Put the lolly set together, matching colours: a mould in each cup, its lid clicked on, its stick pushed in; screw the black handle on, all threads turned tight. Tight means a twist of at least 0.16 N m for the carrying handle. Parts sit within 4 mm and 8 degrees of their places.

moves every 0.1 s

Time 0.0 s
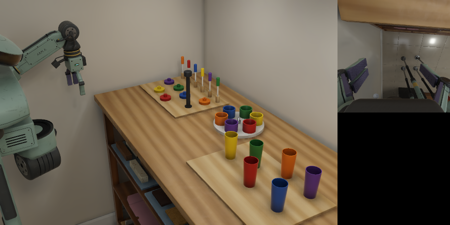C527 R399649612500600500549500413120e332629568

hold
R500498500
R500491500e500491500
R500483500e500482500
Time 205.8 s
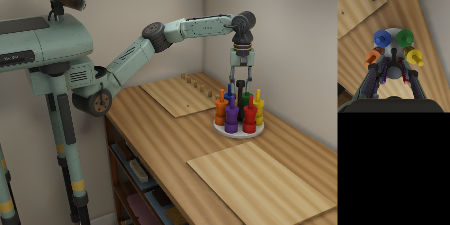C527 R562639582500600500600500501042e483600621

R500500500500445500500
R500500500500464500500
R500500500500486500500
hold
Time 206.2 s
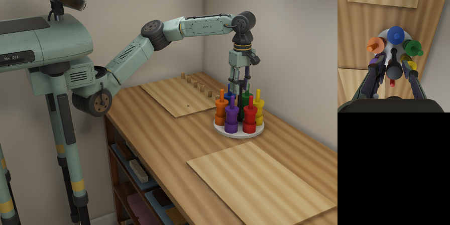C527 R562639582500600500586500551042e482598621

R500500500500500500473
hold
hold
hold
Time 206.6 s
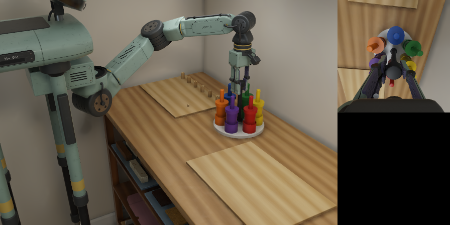C527 R562639582500600500586500551032e482598621

hold
R499500500
hold
hold
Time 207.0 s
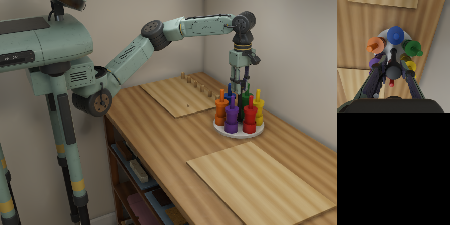C527 R562639582500600500586500551031e482598621

R499500500500523500500e500502501
R499500500500546500500
R499500500500558500500e504511504
R499500500500559500500
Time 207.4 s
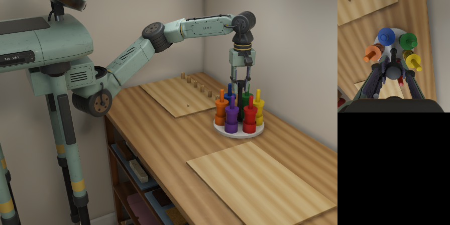C527 R562639582500600500600500503031e483600622

R499500500500560500500e505511503
R499500500500559500500
R499500500500560500500e505510502
R499499500500560500500
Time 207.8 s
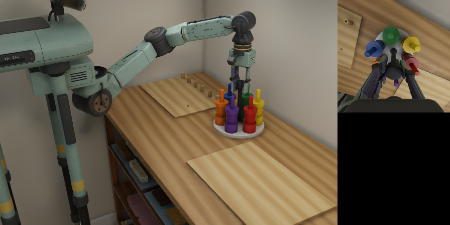C527 R562640582500600500569500427031e485605623

R499499500500559500500e504509501
R499499500500559500500
R498499500500560500500e504508501
R499499500500559500500
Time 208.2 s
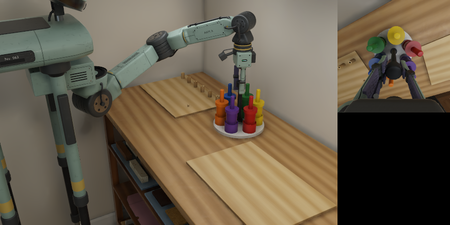C527 R562640582500600500493500400031e487609623

R499499500501559500500e500500500
R499499500501560500500e498494499
R499499500500559500500
R499499500501560500500e502504500
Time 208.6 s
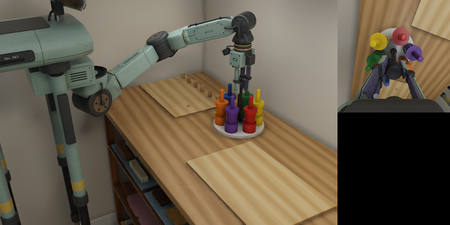C527 R562640582500600500421500439031e487609623

R499499500501558500500e498497500
R499499500500559500500e497495500
R499499500500559500500
R499499500500559500500e500503501
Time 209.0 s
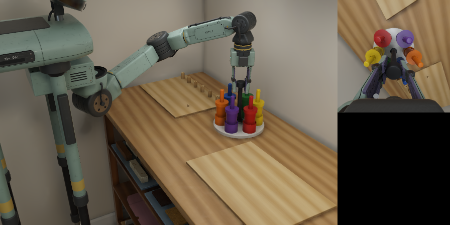C527 R562640582500600500401500516031e487610623

R499499500500560500500e497496501
R499499500500560500500e497497501
R499499500500559500500
R499499500500559500500e501504501
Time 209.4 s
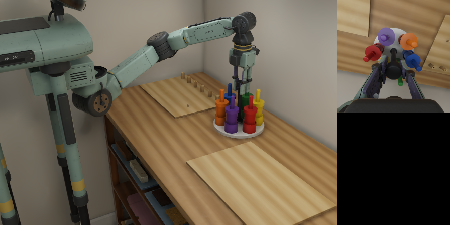C527 R562640582500600500447500585031e487610623

R499499500500558500500e497495500
R499499500500555500500
R499499500500535500500e500500500
R499499500500514500500
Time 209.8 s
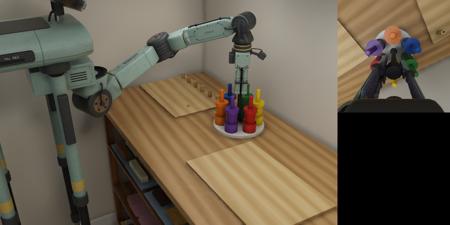C527 R562640582500600500515500599031e487610623

hold
hold
R499499500500500500511
hold
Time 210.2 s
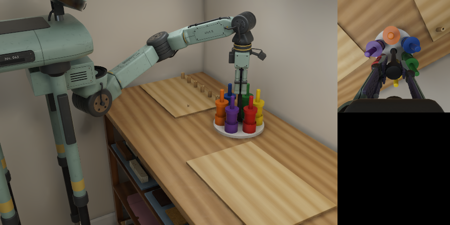C527 R562640582500600500517500598033e487609623

hold
hold
R500500500500496500500
R500500500500477500500
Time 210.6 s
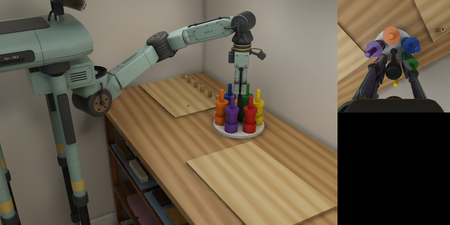C527 R561639582500600500516500599042e487609623

R500500500500455500500e497493499
R500500500500444500500
R500499500500442500500e495489499
R500500500499442500500
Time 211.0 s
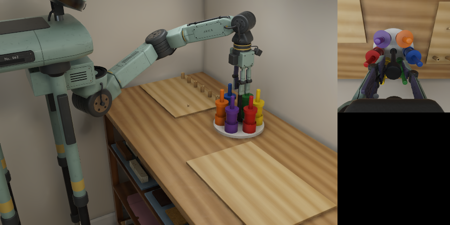C527 R561639582500600500447500585042e486606623

R500500500500441500500e495488498
R500500500500442500500
R500499500500441500500e494487497
R500500500500442500500
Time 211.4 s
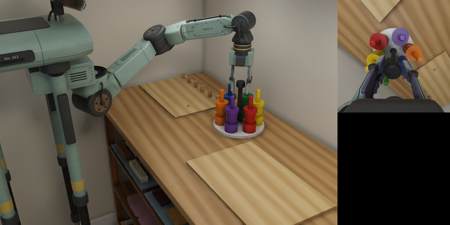C527 R561639582500600500402500517042e484602622

R500500500500442500500
R501500500500442500500
R500500500500442500500
R500500500500441500500e500501501
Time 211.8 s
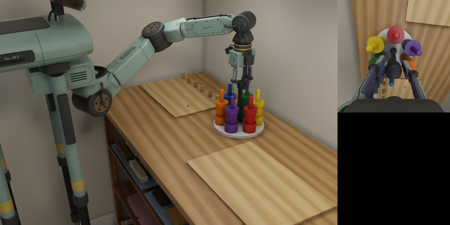C527 R562639582500600500420500439042e483599621

R500500500500441499500
R500500500500442500500
R500500500500442500500e501502500
R500499499500441500500
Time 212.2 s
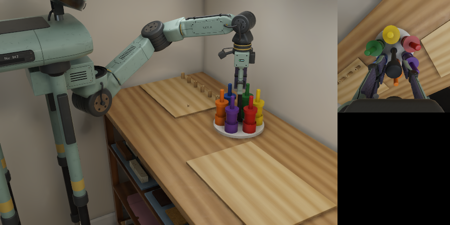C527 R561639582500600500492500400042e483599621

R500501500500442500500e501503501
R500500500500441500500
R500500500500442500500
R500500501500441500500e500502501
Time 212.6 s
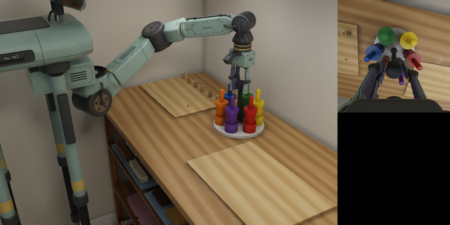C527 R561639582500600500567500426042e483599621

R500500500500440499500
R500500500500442499500
R500499500500441500500e500501500
R500499500499441500500
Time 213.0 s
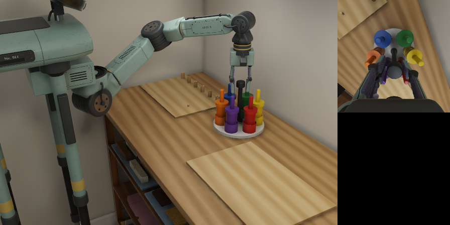C527 R561639582500600500600500501042e483599621

R500501500499445500500
R500500500500464500500
hold
hold
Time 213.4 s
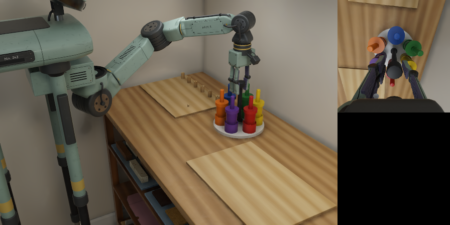C527 R561639582500600500586500551042e482598621

R500501501500500500473
hold
R500500500
hold
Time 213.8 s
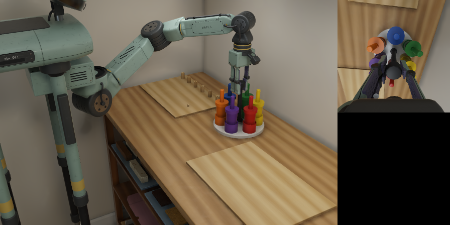C527 R562639583500600500586500552032e482598621

hold
hold
hold
hold
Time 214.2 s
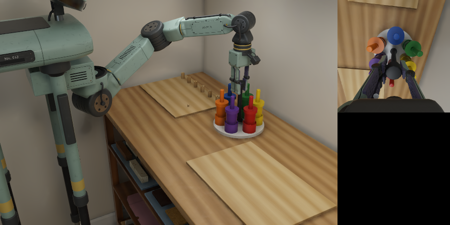C527 R562639583500600500586500551031e482598621

R499500499500524500500e501503501
R499500499500547500500
R499500499500558500500e505511503
R499500499500559500500
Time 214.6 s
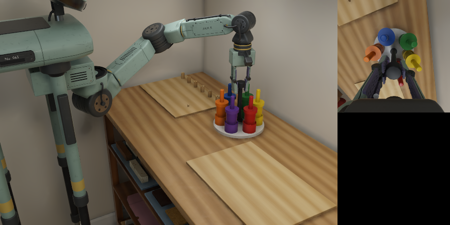C527 R562639583500600500600500503031e483601622

R499500499500559500500e505511503
R499500499500560500500
R498500499500560500500e505510502
R498500499500559500500
